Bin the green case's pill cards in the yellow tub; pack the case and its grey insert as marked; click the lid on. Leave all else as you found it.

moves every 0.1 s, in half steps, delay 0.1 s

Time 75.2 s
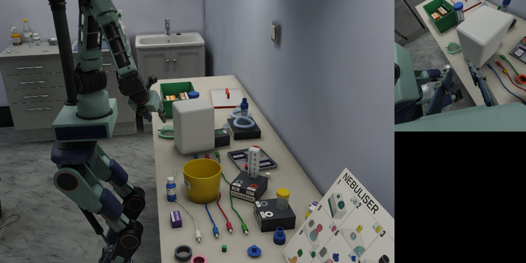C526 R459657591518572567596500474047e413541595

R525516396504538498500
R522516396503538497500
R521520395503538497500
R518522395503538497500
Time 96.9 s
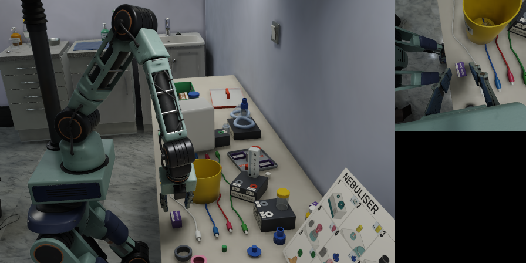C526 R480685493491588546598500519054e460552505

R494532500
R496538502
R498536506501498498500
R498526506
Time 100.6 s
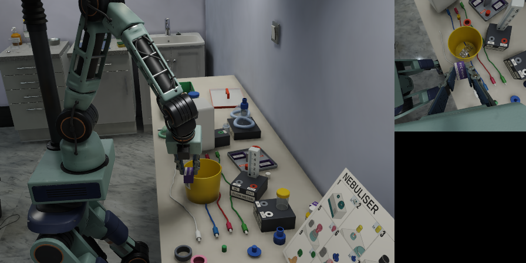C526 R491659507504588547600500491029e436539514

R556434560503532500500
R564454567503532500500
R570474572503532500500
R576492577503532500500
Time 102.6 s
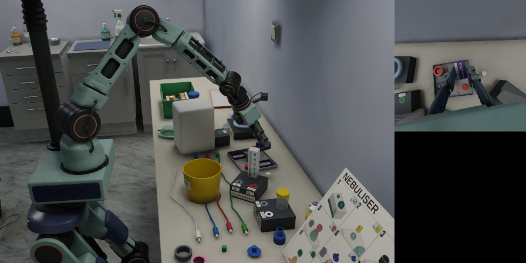C526 R559677577546587519538501407029e459561557

R512528510500508500500
R506514505501504498500
hold
hold
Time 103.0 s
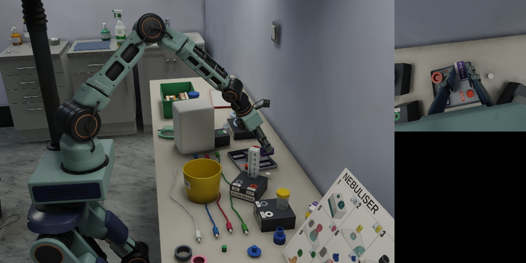C526 R562683580548586516531501405029e461567562

hold
hold
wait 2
R497510497497500500500
R494520495
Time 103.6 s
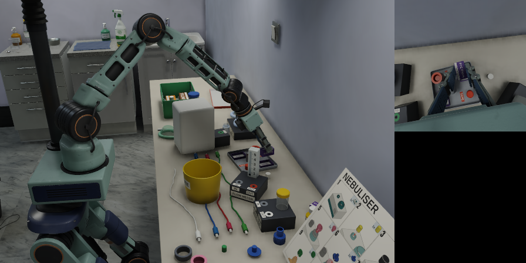C526 R562683580548586516531501405029e461567562

R495526496498502499500
R500528497
R499530502
R500528500
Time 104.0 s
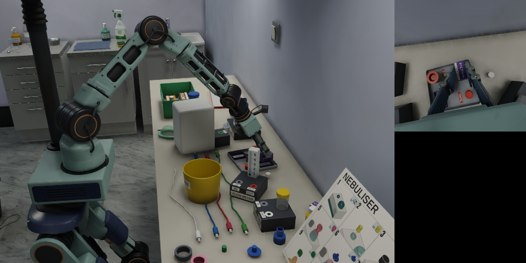C526 R562689580549586514530499405029e463569562

R500524500
R500520500
R500514500
R501510498
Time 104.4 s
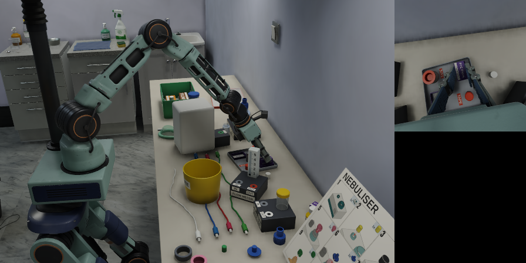C526 R561694580549586514530499405029e466571561

R500506500500500500497
hold
R500506500
hold
hold
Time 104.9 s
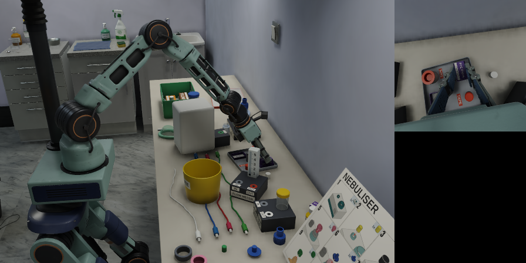C526 R562695580549586514530499405029e467571561

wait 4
R500502500500500500506
R500498500
R497480500
R493458496
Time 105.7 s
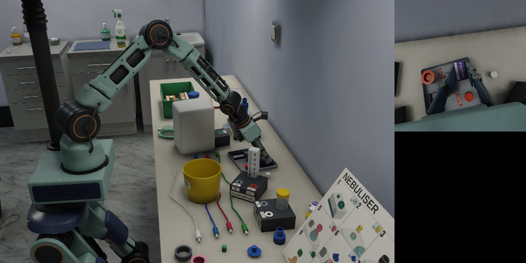C526 R562695579549586514530499404035e467571561

R496444483500498500500
R503438466499494502533
R519442440499492502500
R531452419499488502500
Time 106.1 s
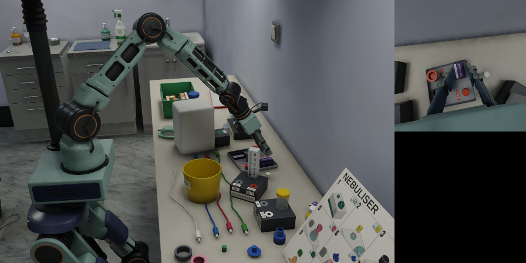C526 R561683576548586515532499405041e461565559

R539464407500486503500
R541472401500486503500
R541486399499484502500
R540498400499484502500
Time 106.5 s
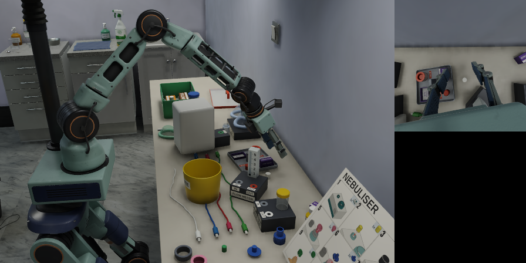C526 R569675557545587519541499409068e466562545

R541508399499486502500
R542514400500486500500
R541520401500486500500
R541522399499488502500
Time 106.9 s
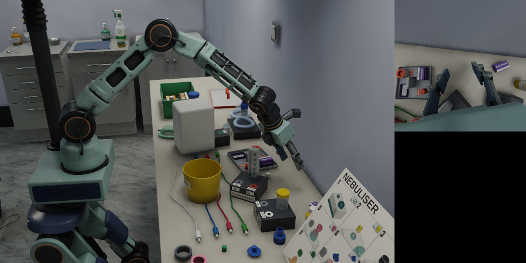C526 R578676535542588524551499414068e476567531

R539524404499488502500
R538526409500488500500
R532526422500490500500
R526522435500492500500
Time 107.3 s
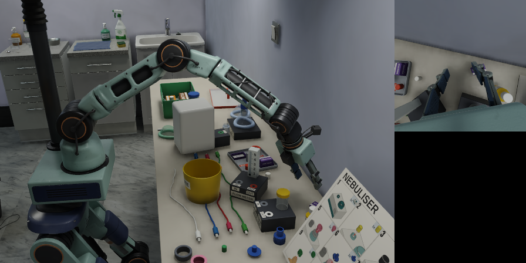C526 R586681513538588528560500420068e485579517

R519516456500494500500
R512510471498496499500
R506504487498498499500
hold
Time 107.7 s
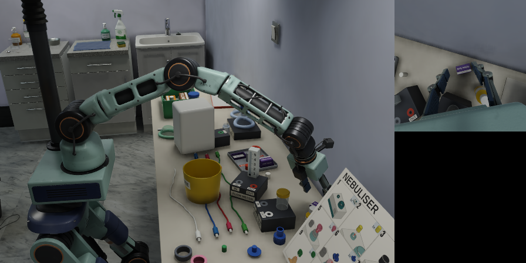C526 R591685503536588530564500423068e490588510

hold
hold
hold
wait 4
R503520500
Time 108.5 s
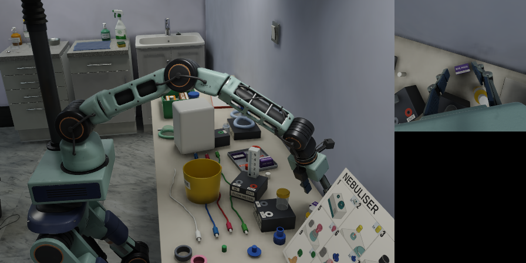C526 R591685502536588530564500423068e490588509

R507538498
R510544501
R509536505
R506528505
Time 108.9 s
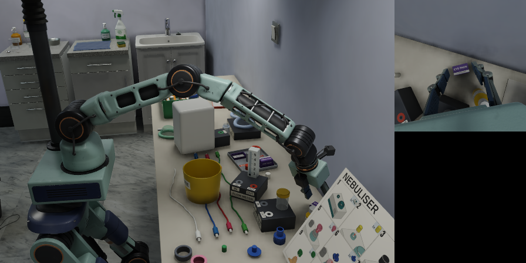C526 R592691502536589530564500423068e492593509

R503520503
hold
hold
R500500500
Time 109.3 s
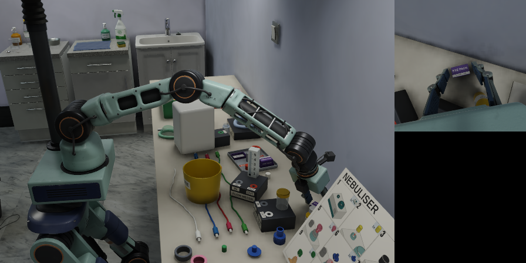C526 R593696503536588530564500423068e493596508

R500500500502500501479
hold
R500500500
hold
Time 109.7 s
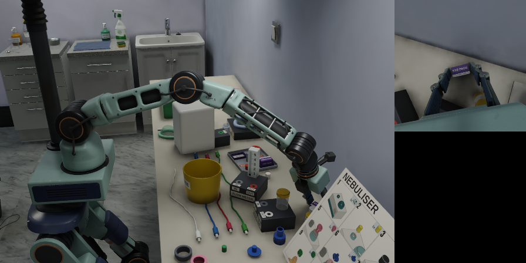C526 R593696503536588530564501423049e493596508

hold
R500490500
R500480500
R500468500
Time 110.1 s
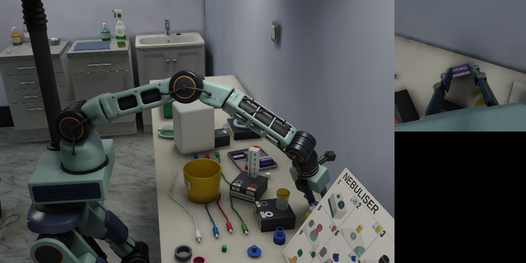C526 R593694503536588530564501423048e493596508

R500462500
R500464500
R500472500
R500486500
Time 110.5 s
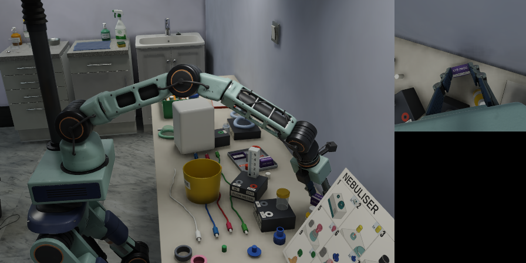C526 R593687503536588530564501423048e491592509

hold
hold
hold
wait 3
R491490516500496500500
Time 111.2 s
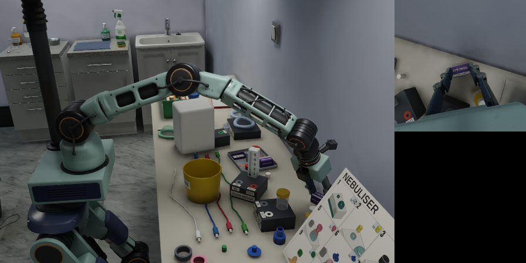C526 R593686503536588530564501423048e491591509

R482478534500490500500
R469464555498482499500
R459456567498476499500
R453452581500472500500
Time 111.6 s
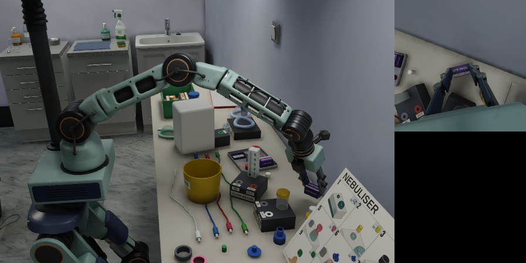C526 R588680512533588533571500430048e488585512

R452452585500472503500
R451454587500472503500
R448456587500470500500
R448458590500470500500
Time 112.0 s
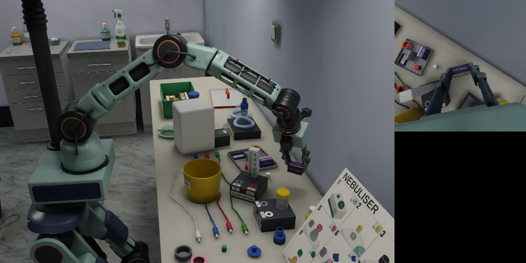C526 R577670530525588539584500446048e482573518

R448462590500470503500
R450464591500470503500
R448466590500472500500
R444474594500470500500
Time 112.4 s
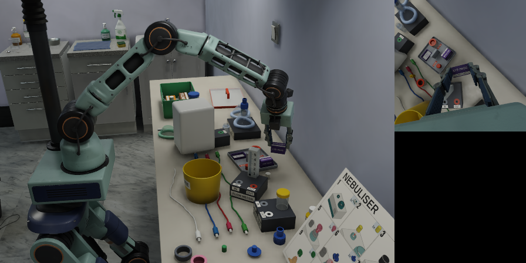C526 R566661550516589544594500466048e475565525

R446486596500468500500
R447504594502466501500e492496535
R447520591500466503500
R448538590499464502500
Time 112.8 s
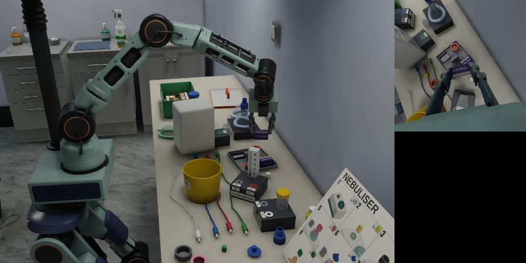C526 R554660570505589546600499490048e470561532

R453552584500464500500
R458564575500466500500
R463568566500470500500
R468564554500474500500
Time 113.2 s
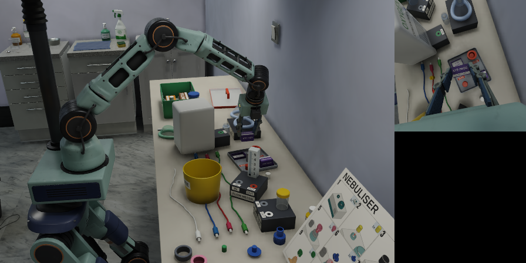C526 R544672588493589545599500517048e473566539

R477554540500480500500
R487540525501486498500
R491528516501492498500
R494514508
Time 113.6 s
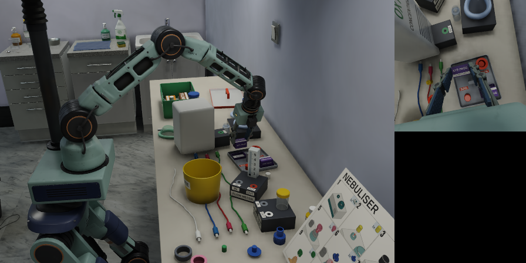C526 R539683596487589544595499530048e477573543

R497504503
hold
hold
hold
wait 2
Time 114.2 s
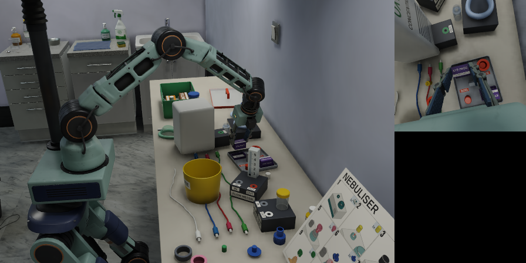C526 R539684597487589544595499531048e478574544

R500510497500498503500
R498520496500496506500
R500524497
R500524500
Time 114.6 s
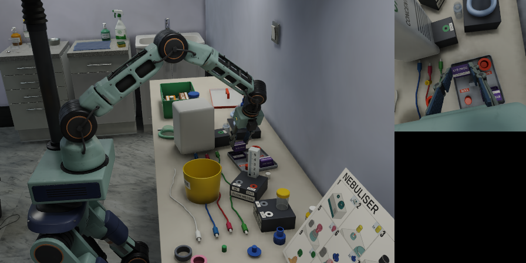C526 R539686596484588544595501532048e479576544

R500524500
R500524500
R500522500
R501518498
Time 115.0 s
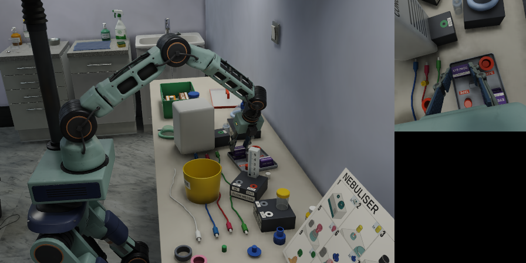C526 R539692596484588544595502532048e481579544

R501514498
R500510500
hold
R500502500
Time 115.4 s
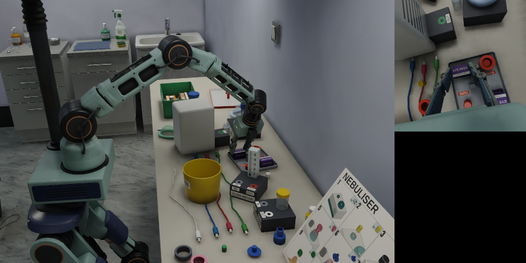C526 R539694596484588544595501532048e482581544

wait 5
R500500500500500500517
R498496499
R500480494
R501464490499502502500
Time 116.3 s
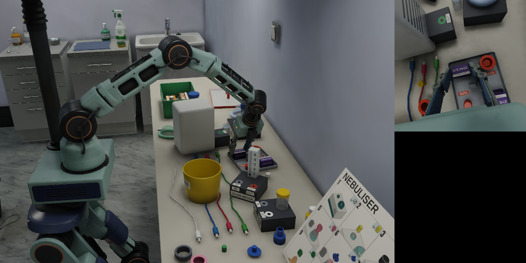C526 R539694596484588544595501532056e482581544

R493454481497508500500
R481454473494516498500
R467464462491524498500
R456478453488530498500
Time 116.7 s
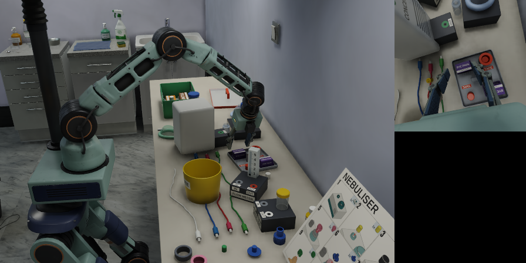C526 R537685592487589543597501526066e477572542

R451492446488532498500
R445502444487532500500
R447508442487532500500
R448510446487532500500
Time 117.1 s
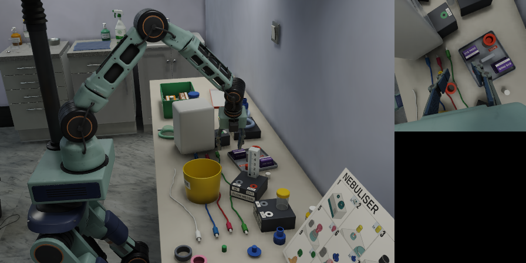C526 R526683581498593537600501502066e464558540

R455508451489528501500
R464506462490522502500
R475504471493516502500
R483502483496510502500
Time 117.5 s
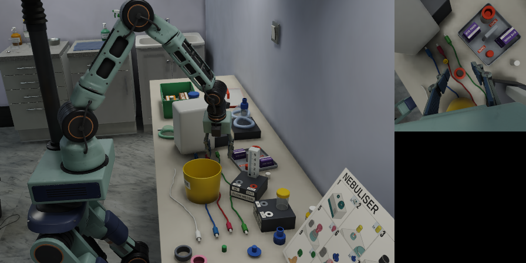C526 R516684570506595529598500481066e456551539

R492502491
hold
R500500500499500502500
hold
